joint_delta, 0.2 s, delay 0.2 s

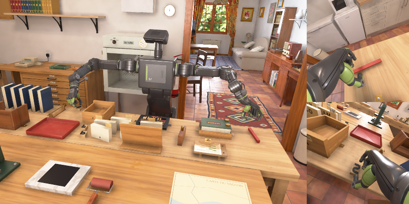R joints 107 95 -117 93 114 -42 -10, 437 -479 24, 5 34 -94, 100 3 6, 30, tips 16 16 107, 16 79 108, 6 43 74, -10 40 66, -21 39 60. L joints 108 73 -112 73 57 -79 109, 497 654 86, 29 4 -96, 15 -99 1, 31, tips 16 -15 108, 16 -79 108, 6 -43 74, -10 -40 66, -21 -39 60. Torso joints 379. Base. Camera 1781 324 643, -92 -18 -36, -21 98 3

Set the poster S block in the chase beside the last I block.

R482488482493519535481501t501500500i500500500m500500500r500500500l500500500 L500500500500500500500501t500500500i500500500m500500500r500500499l500500500 B500500500
